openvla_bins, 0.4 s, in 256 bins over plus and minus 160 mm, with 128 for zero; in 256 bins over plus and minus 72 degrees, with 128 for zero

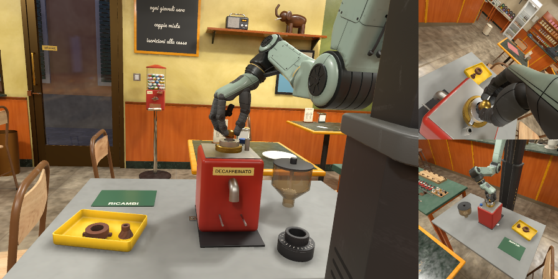R 61 -29 806, -6 98 21, -97 0 -25, 18, tips 20 37 150, 31 73 151, 8 74 150, -14 48 79. Camera 418, 5 -98 -21

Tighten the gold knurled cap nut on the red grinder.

128 129 128 127 147 132 1 129 137 125 127 124 127 127 124 126 128 128 124
